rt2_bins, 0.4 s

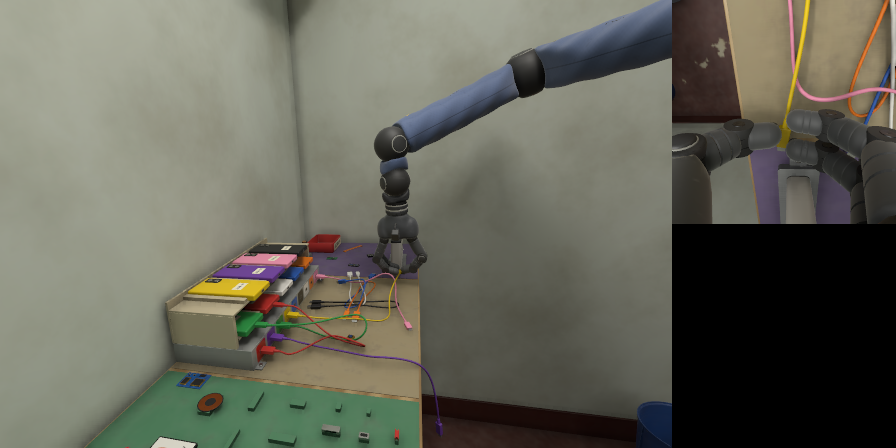R 788 -352 837, -1 -9 -100, 98 20 -3, 4, tips 0 -14 159, 15 11 160, -15 13 161. Base. Camera 495 499 1200, 49 -84 -23, -87 -49 -5

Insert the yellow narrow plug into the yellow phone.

0 128 133 137 125 127 137 255 128 131 127 128 126 127 128 126 127 128 128 128
